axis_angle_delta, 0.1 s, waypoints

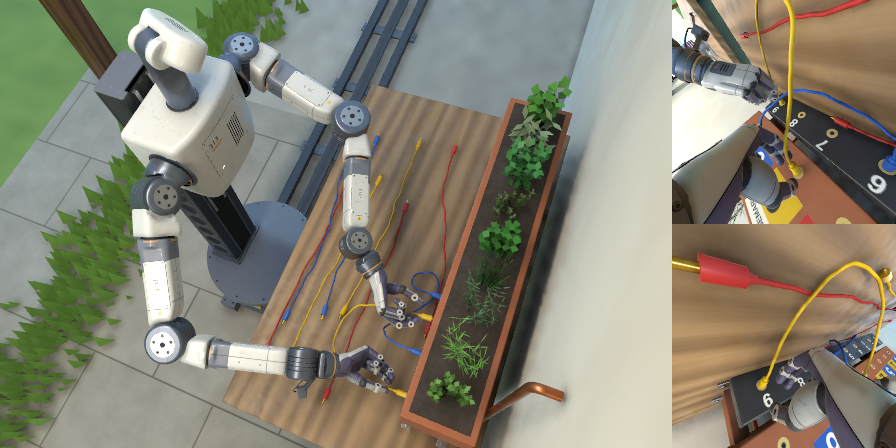R 702 -377 71, 98 -12 -14, -1 75 -66, 26, tips 15 26 124, 24 67 125, 7 68 125, -10 40 66, -22 39 59. L 715 -197 143, 98 7 -18, -1 94 33, 26, tips 15 -26 124, 24 -67 126, 6 -67 125, -10 -40 66, -21 -39 60. Base. Camera 799 -553 1422, -26 35 -90, 91 40 -10

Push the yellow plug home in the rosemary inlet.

right position: 0.0 0.0 0.0; rotation: -0.79 -0.38 -0.48 0.3; gripper: 2.7; thumb: 0.0 0.1 0.0; index: 0.0 0.1 0.0; middle: 0.0 0.1 0.0; ring: 0.0 0.0 0.0; little: 0.0 0.0 0.0
left position: 0.2 -0.2 -0.8; gripper: 2.6; thumb: 0.0 0.0 0.0; index: 0.0 -0.1 0.0; middle: 0.0 0.0 0.0; ring: 0.0 0.0 0.0; little: 0.0 0.0 -0.1
base: 0.0 0.0 0.0
